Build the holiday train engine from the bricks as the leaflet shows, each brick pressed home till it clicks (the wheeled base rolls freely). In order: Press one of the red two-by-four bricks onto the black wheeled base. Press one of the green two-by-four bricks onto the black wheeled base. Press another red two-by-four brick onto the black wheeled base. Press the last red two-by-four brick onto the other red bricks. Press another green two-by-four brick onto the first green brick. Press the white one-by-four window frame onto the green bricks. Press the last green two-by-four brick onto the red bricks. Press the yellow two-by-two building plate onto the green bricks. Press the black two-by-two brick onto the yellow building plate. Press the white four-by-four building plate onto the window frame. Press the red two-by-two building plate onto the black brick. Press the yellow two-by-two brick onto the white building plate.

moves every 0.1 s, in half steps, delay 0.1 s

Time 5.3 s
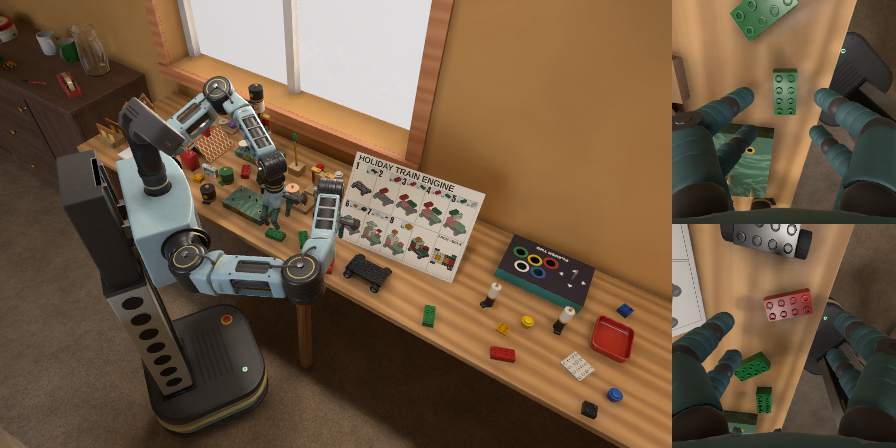C546 R500764479500600500468500405080t519452632i519548631m481548631r481452631e484709404 L458765508500600500457500410048t519532631i519468631m481468631r481532631e414690567

hold
hold
hold
hold
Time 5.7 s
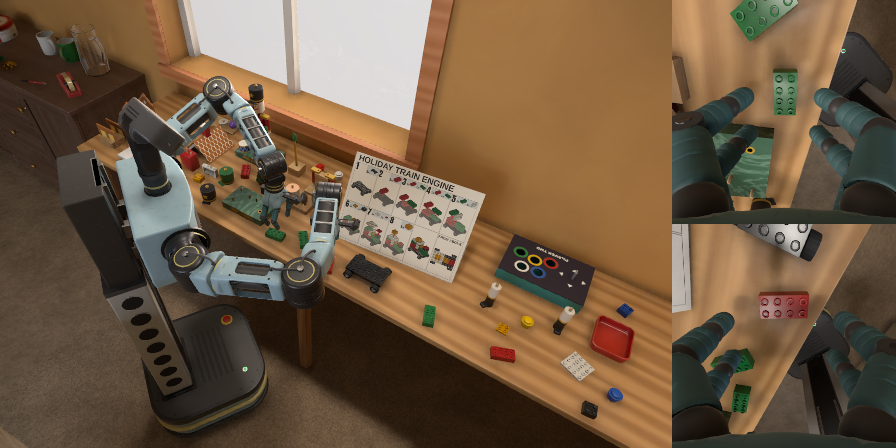C546 R499766478500600500482500402080t519452632i519548631m481548631r481452631e484709403 L458765508500600500457500410048t519532631i519468631m481468631r481532631e414690567

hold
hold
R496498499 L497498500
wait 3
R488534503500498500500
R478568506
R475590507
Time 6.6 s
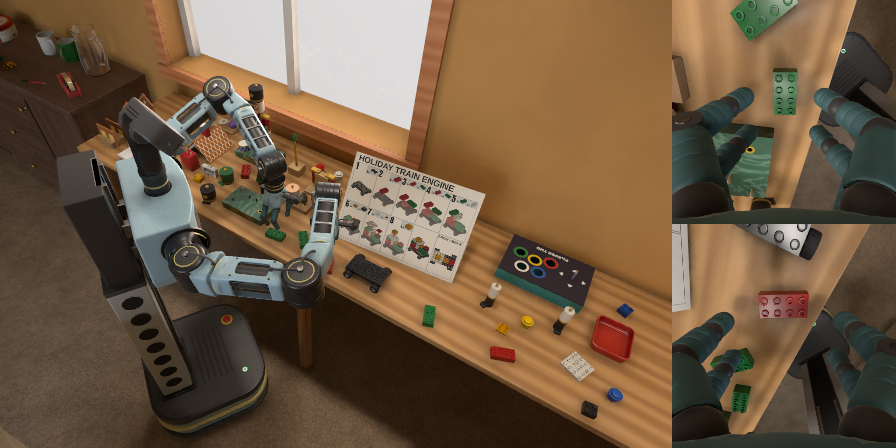C546 R498766478500600501482501402080t519452632i519548631m481548631r481452631e484710403 L458765508500600500457500410048t519532631i519468631m481468631r481532631e413690567

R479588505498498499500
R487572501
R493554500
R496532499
